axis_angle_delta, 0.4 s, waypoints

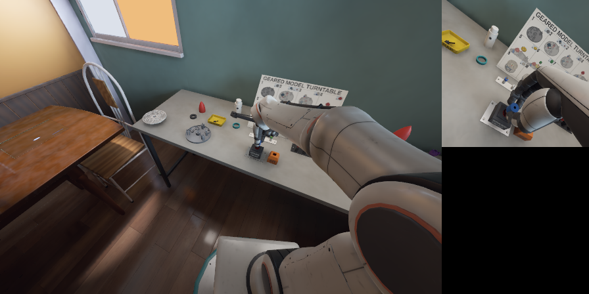R 571 28 100, 2 1 -100, 93 -37 2, 15, tips 21 49 176, 34 85 178, 9 85 178, -15 61 79, -31 59 72. Camera 20 163 635, 68 6 -73, 8 -100 0

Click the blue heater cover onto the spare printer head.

position: 0.0 0.0 -1.0; rotation: 0.44 -0.51 -0.74 0.1; gripper: 0.0; thumb: 0.2 2.1 -0.7; index: -0.3 -1.1 -0.4; middle: 0.0 -1.1 -0.4; ring: 0.0 0.0 0.0; little: 0.1 0.0 0.0
